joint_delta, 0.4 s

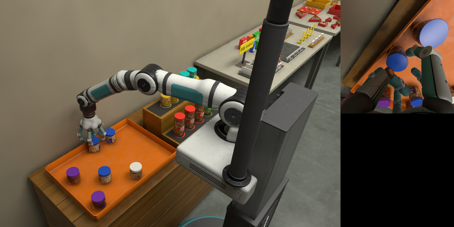R joints -14 83 43 0 54 -154, 747 169 96, 0 0 -100, -98 20 0, 63, tips 0 28 100, 42 -14 146, 27 36 147, -26 37 147, -42 -14 147. Torso joints 781. Base. Camera -273 795 1141, 50 -62 -61, -76 -65 4

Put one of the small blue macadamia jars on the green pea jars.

R500548452500500500501t500500501i500500500m500500500r500500500l499500501 B500500500
